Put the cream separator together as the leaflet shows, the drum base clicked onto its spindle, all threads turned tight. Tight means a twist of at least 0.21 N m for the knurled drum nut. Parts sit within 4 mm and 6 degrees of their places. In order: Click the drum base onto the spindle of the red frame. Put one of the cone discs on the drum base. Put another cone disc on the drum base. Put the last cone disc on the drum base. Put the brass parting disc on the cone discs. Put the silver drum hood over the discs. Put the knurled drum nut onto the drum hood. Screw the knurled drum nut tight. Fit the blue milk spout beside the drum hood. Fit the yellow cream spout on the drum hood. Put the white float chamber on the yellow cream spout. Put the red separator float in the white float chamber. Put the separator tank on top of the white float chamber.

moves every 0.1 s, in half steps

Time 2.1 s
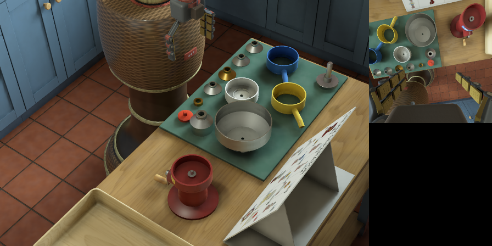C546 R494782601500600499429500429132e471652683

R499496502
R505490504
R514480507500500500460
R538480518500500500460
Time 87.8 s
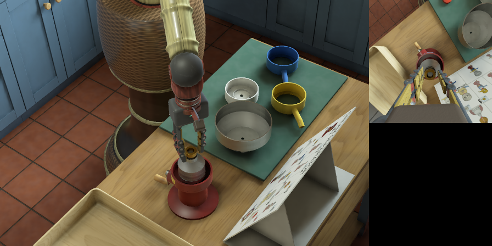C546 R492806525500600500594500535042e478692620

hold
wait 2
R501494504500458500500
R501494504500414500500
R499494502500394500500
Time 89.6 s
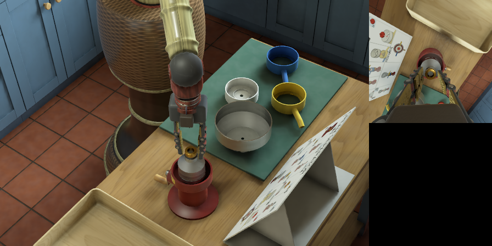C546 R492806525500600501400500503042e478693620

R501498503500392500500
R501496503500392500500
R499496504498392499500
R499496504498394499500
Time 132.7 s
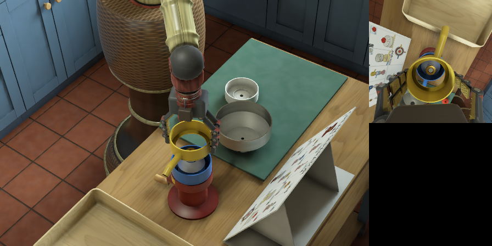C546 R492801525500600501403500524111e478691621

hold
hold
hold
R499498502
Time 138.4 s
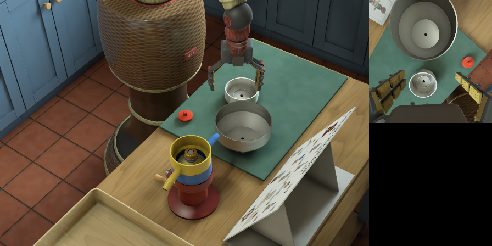C546 R530833613499600499400499495132e499674657

R533550584501492498500
R530546577501492498500
R522536557
R512524536503496499500
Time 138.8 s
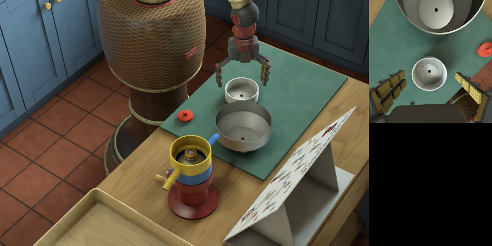C546 R536843627499600499400499491132e507678660

R505510517503498499500
hold
R498496499
hold
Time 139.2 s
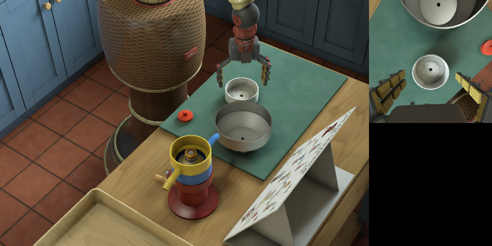C546 R537844628499600500400499490132e508679660

hold
hold
R496498499
R497498497
hold
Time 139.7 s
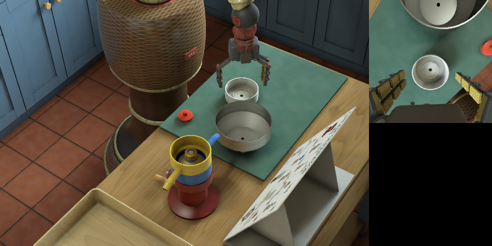C546 R537844628500600500400500490132e508679660

hold
hold
R497508501
R497520503
R497532503499500497500
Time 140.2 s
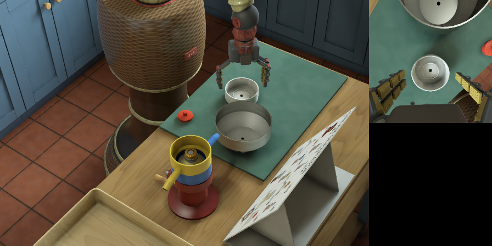C546 R537846628500600500400500490132e509681659

R499538504
R497534503
R497524501500500500474
R498512499
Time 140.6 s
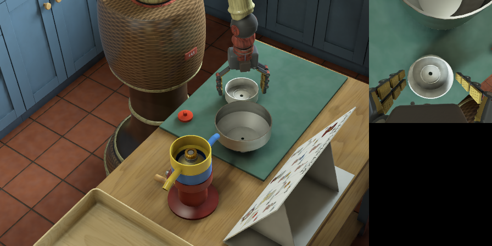C546 R537853628500600500400500490132e512686656

hold
hold
hold
R497498501
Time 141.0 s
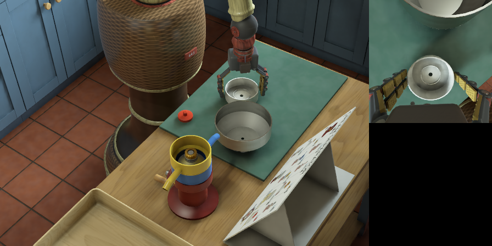C546 R537854628500600500400500490120e512687655

hold
hold
hold
R498480499
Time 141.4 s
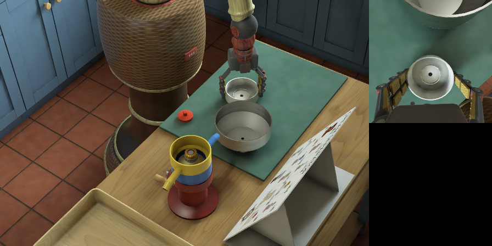C546 R537854628500600500400500490111e512687655

R497456497
R493426489
R488406479
R483396464
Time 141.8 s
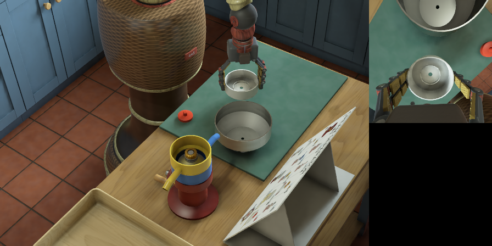C546 R535841626501600499400501490110e505677661

R478398449
R472406435
R469416427
R465424419
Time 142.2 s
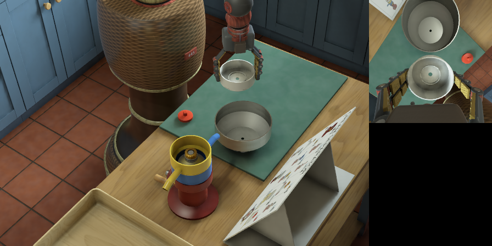C546 R530822614501600500400501490110e495668664

R462430412
R459438407
R457444406
R458450404
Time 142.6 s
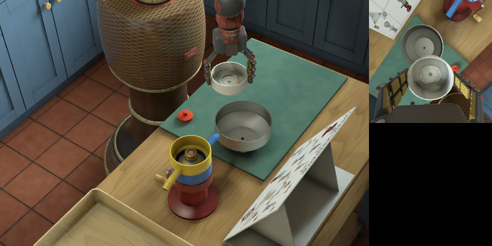C546 R522809595501600500400501490110e488665661

R457456402
R458462400
R456466399
R456470399
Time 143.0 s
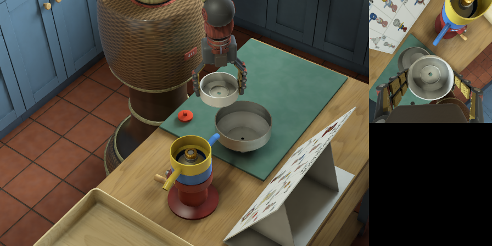C546 R513801573500600500400500490110e485668652

R456474399
R456478399
R456482399
R456488399
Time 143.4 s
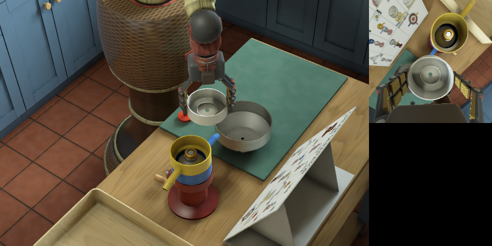C546 R503797551500600501400500490110e481675639

R456492399
R458500404
R464506412498498499500
R472512437
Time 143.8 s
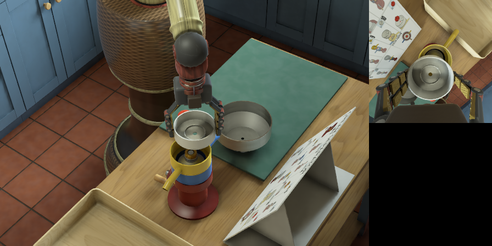C546 R494797530500600501401501490110e478686625

R482512462
R493506485
hold
hold
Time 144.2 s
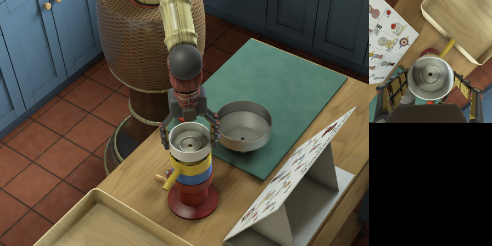C546 R492800524500600500401500490110e477690621

hold
hold
hold
R501496504
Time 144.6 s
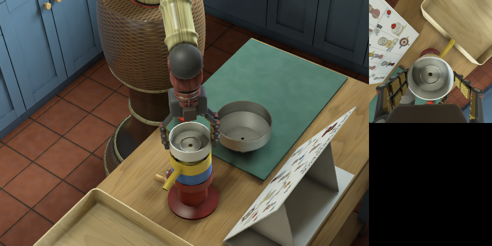C546 R492800524500600500401500490110e477690621

hold
hold
R501496504
hold
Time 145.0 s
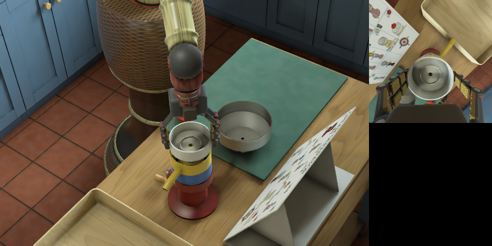C546 R492800525500600500401500490110e477690621

R501502504
R499510504
R499516504
R499514504
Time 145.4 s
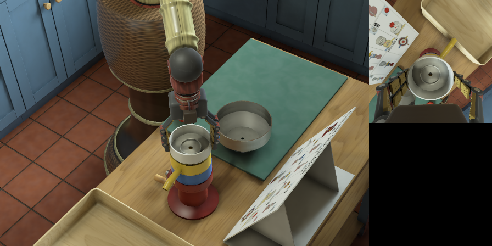C546 R492803525500600500401500490110e477691621

R499508504
R499502504499500502500
R501500504499500502515
R501498503
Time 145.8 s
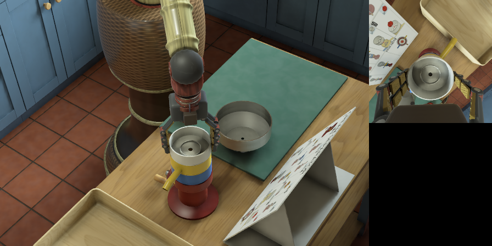C546 R492804525500600500401500490111e478692620

hold
hold
hold
hold
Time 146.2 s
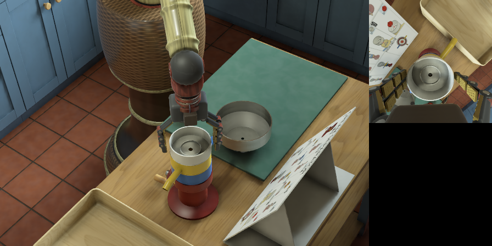C546 R492804525500600500401500490126e478692620

hold
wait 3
R501494504
hold
hold
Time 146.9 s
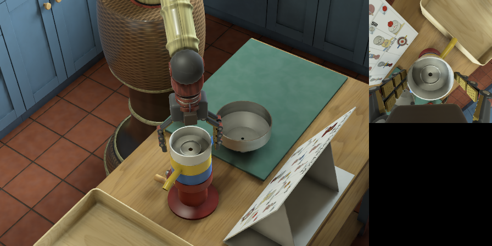C546 R492804525500600500401500490126e478692620

R499496504
hold
R499494504
R499478508
R500462517
R500456542
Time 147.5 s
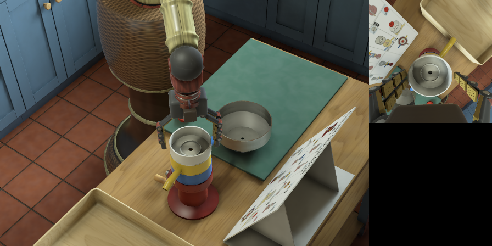C546 R492801526500600500401500490126e477689622

R498466570
R496486592
R495508607
R493528612
